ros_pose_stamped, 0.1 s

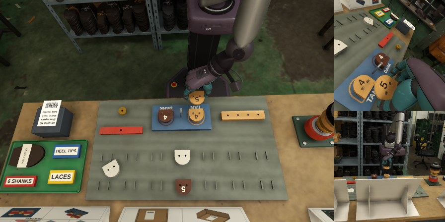R 407 -89 979, 9 -1 -100, 11 -99 1, 36, tips 16 10 125, 16 77 125, 6 45 62, -10 43 56, -22 42 51. Base. Camera 743 -155 1634, -39 -6 -92, 0 100 -7
pose: {position: {x: 0.4067, y: -0.0893, z: 0.9785}, orientation: {x: 0.998, y: 0.053, z: 0.043, w: 0.005}}
gripper: {position: 0.0361}
thumb: {thumb_x: 0.0155, thumb_y: 0.0098, thumb_z: 0.1246}
index: {index_x: 0.0160, index_y: 0.0765, index_z: 0.1253}
middle: {middle_x: 0.0064, middle_y: 0.0452, middle_z: 0.0623}
ring: {ring_x: -0.0099, ring_y: 0.0431, ring_z: 0.0561}
little: {little_x: -0.0217, little_y: 0.0415, little_z: 0.0508}
base: {forward: 0.0000, left: 0.0000, turn_left: 0.000}

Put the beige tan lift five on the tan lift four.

pose: {position: {x: 0.4127, y: -0.0893, z: 0.9750}, orientation: {x: 0.998, y: 0.049, z: 0.042, w: 0.006}}
gripper: {position: 0.0207}
thumb: {thumb_x: 0.0180, thumb_y: 0.0387, thumb_z: 0.1203}
index: {index_x: 0.0175, index_y: 0.0518, index_z: 0.1192}
middle: {middle_x: 0.0064, middle_y: 0.0444, middle_z: 0.0628}
ring: {ring_x: -0.0100, ring_y: 0.0433, ring_z: 0.0560}
little: {little_x: -0.0214, little_y: 0.0415, little_z: 0.0507}
base: {forward: 0.0002, left: -0.0002, turn_left: 0.000}
